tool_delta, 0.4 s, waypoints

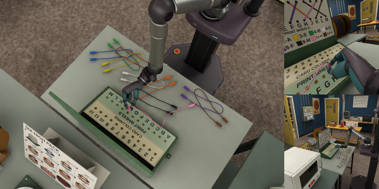R -74 1267 367, -11 55 -83, -97 -22 -1, 2, tips 15 34 124, 16 57 126, 7 45 63, -10 43 56, -22 42 51. Base. Camera 2192, -1 95 32, 100 1 0

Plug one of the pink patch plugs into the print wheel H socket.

R492501511500500500499t500508498i501491497m500500501r500500500l500500500 B500500500
